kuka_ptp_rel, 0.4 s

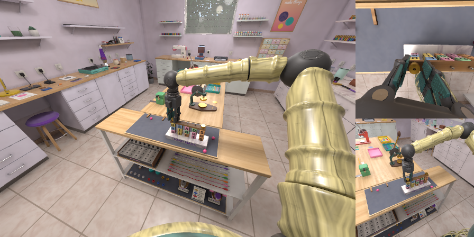R joints 122 36 62 105 -67 -78 -71, 717 -116 158, 0 0 -100, -76 -65 1, 33. Torso joints 494. Base. Head -12 36. Camera 136 -19 579, 79 -17 -59, -21 -98 0

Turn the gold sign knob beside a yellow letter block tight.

PTP_REL {A1 -3.29, A2 1.26, A3 4.49, A4 -0.02, A5 -2.39, A6 -2.92, A7 -41.11}
